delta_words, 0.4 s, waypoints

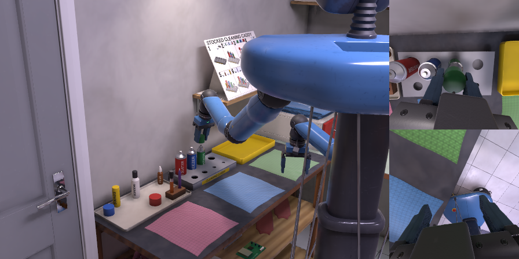R 447 846 1693, 0 100 0, 99 0 -11, 94. L 32 768 1870, -16 97 20, 80 1 60, 39. Base. Camera 938, 0 36 93, 100 0 0

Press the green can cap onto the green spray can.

R right 0 L right 3 down 27 away 5 tipaway 0 close 10 B500500500
